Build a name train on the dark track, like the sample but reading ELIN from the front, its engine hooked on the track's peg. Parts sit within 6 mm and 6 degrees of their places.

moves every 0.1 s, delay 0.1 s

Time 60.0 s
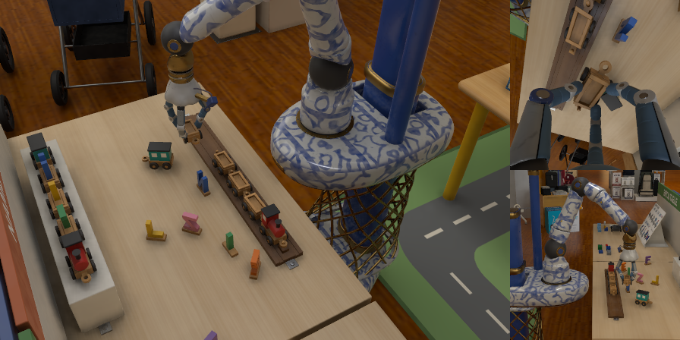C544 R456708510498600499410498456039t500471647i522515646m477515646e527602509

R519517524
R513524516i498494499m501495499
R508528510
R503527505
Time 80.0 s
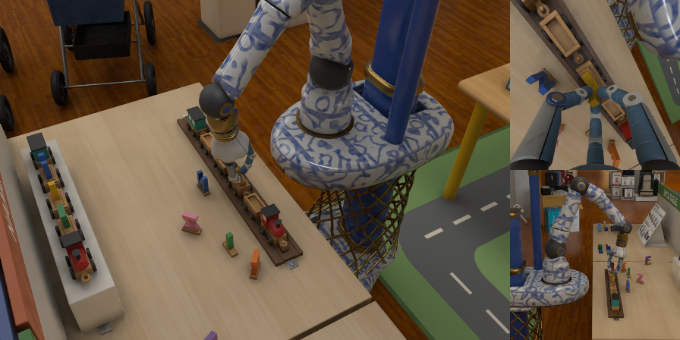C544 R489719479514598516582498443009t500487647i511506646m490508647e530603504

R503500502492500507500
R504501504490500508500
R504501505490500508500
R503501504492500506500
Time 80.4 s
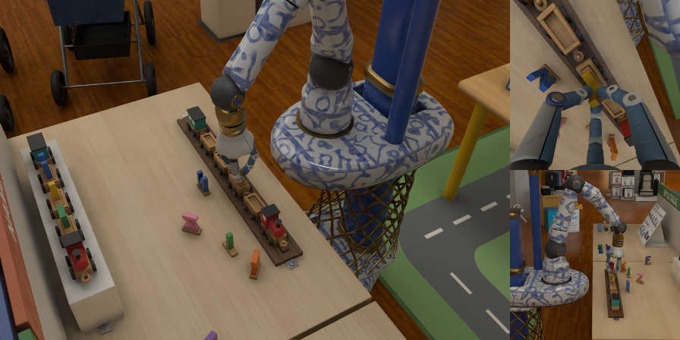C544 R490720479505600506582499443009t500487647i511506646m489508647e534600511

R503501504494500505500
R502502503496500503500
R501502502
hold
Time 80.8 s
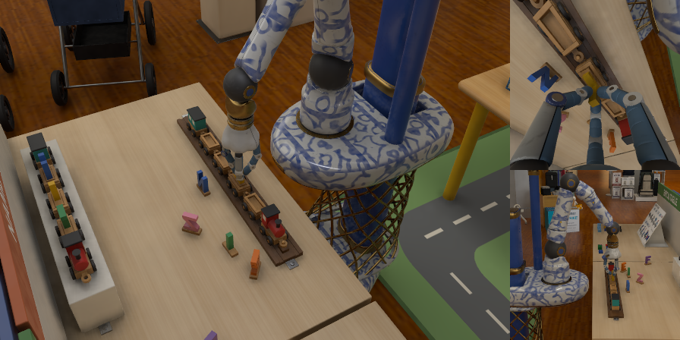C544 R491720480498600496582499443009t500487647i511506646m490508647e537598517

hold
hold
Rt500503499i499500499m503497498
Rt500501500i499500500m501500500
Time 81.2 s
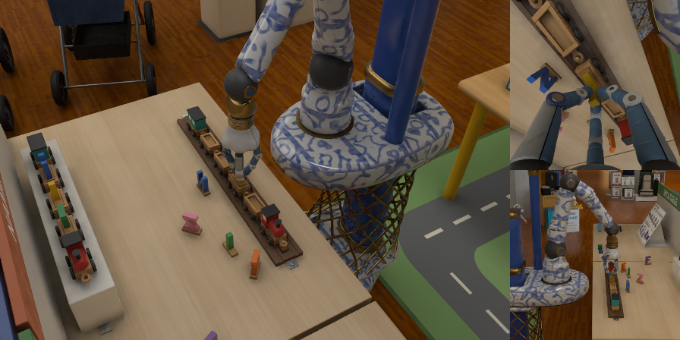C544 R491721481498600496582499443009t500488647i511506646m489508647e537598517

Rt500499500i501500500m499500500
Rt500498500i502501500m499500500
Rt500497500i502501500m498500500
Rt500497500i503502500m498501500
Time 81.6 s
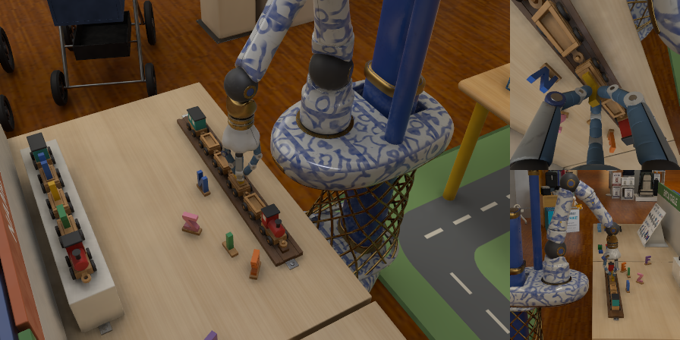C544 R491721481498600496582499443013t500486647i512507646m488509647e537598517

Rt500494499i505503500m495502499
hold
hold
Rt500499500i501501501m498500500
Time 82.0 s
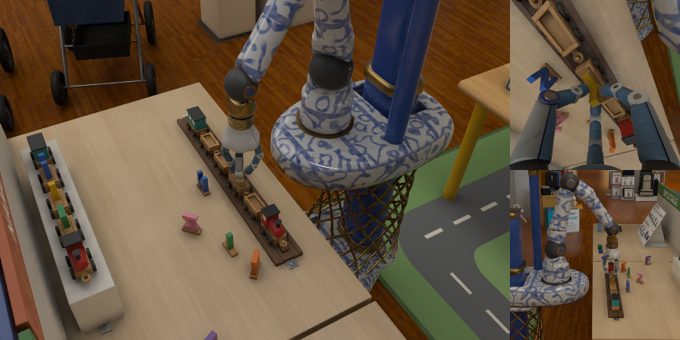C544 R491721481498600496582499443023t500480646i516510646m484510646e537598517

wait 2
R500490500
R500480498
R502469490
R503464479501499500500t500498500i503501500m497501500
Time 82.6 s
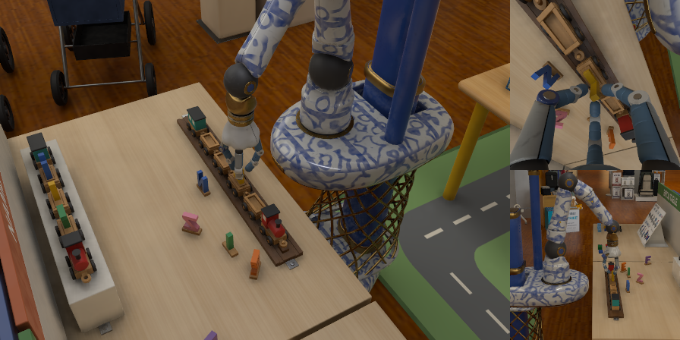C544 R491716480498600496582499443024t500480647i517510647m483510646e538597520

R506471462501494500500t500495500i505502500m496502500
R508484447502488499500t500496500m496502500
R509494438502486499500
R510499437501487499500
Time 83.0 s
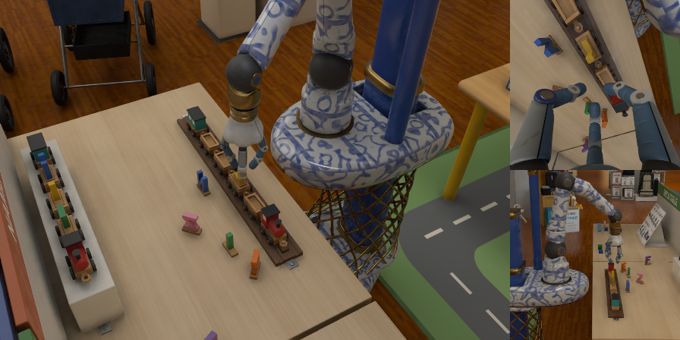C544 R494705466498600497587500450032t500476647i521512647m480511646e540598519

R511500438500488499500
R510501439500488500500e497517457
R508502446501487500500
R507505455501487500500
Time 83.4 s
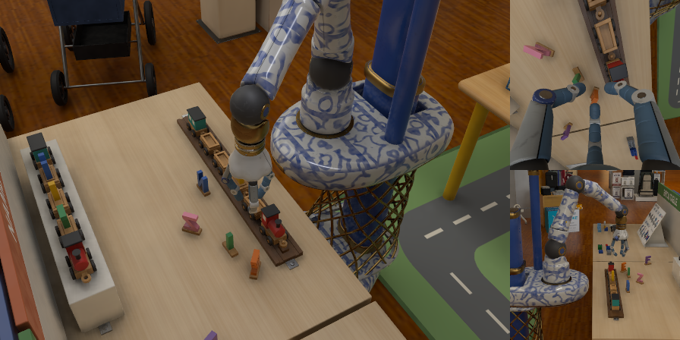C544 R497704443500600499594500465034t500475647i522512647m478512647e537603501

R505511466500492500500
R504518473
R503525481499499500500
R502528488
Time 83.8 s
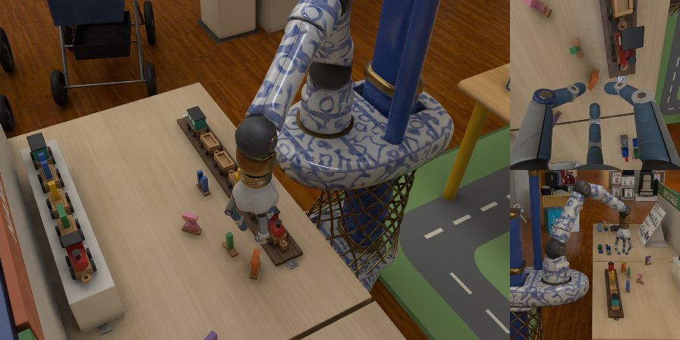C544 R501709424500600501598501478034t500475647i522512647m478512647e535610488

R501526495
R500520499
R500511500
hold
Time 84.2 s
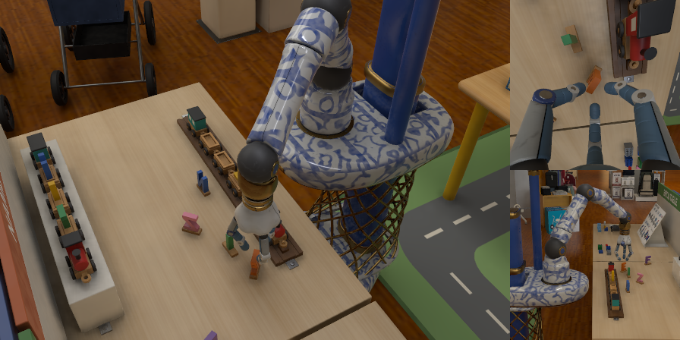C544 R501720421500600501598501479034t500475647i522512647m478512647e534615483

hold
hold
hold
R500506501
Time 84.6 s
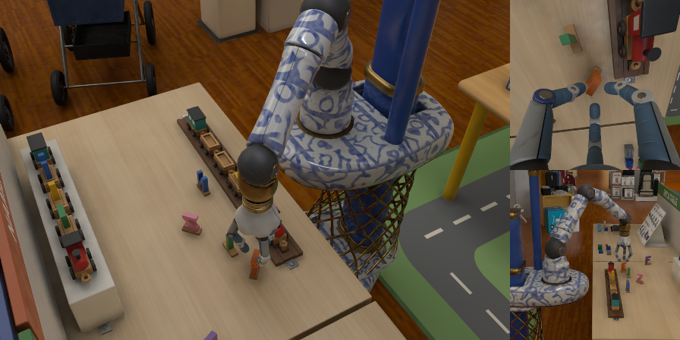C544 R501721421500600500598501479034t500475647i522512647m478512647e534615482

R501512501t500503500i497498500m503499500
R501514501t500508500i492496500m507496500
R500512500499500500500t500502499i497499499m502499499
R500507501t500505498i493496497m506496497
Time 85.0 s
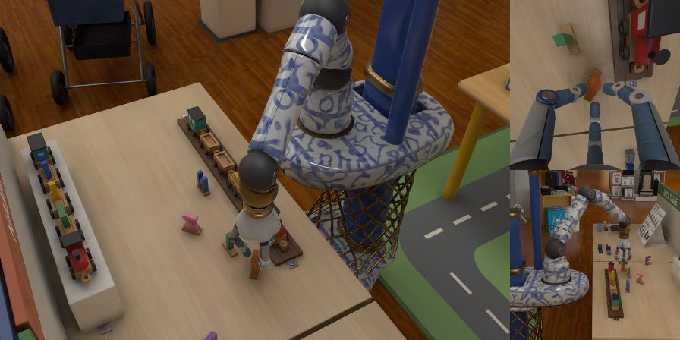C544 R502725421500600500598500479025t500480647i518510647m482510647e533616481

Rt500504500i496498500m503498500
Rt500503501m502499501
Rt500497501i502501501m502499501
Ri503501500m504498500
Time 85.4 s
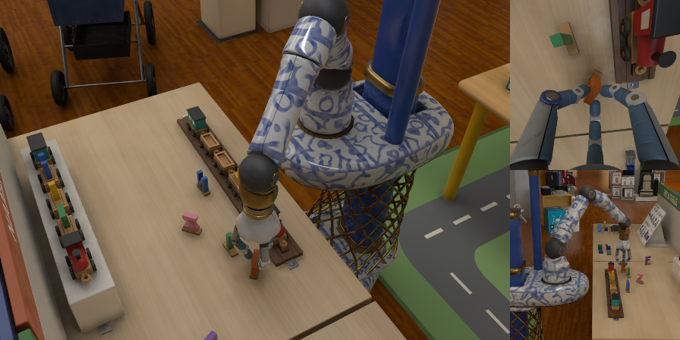C544 R502726421500600500598500479019t500482647i514509647m485509646e533617481

Rm504497500
Rm504497500
Rm504497500
Rm504497500
